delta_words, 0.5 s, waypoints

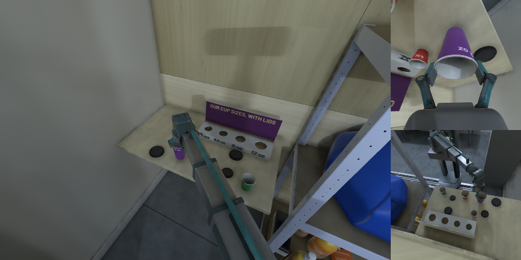R -90 662 664, -13 93 35, -93 1 -36, 78. Camera 783, 0 65 76, 100 0 0

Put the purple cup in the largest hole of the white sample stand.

R right 192 up 42 away 25 cw 14 close 1
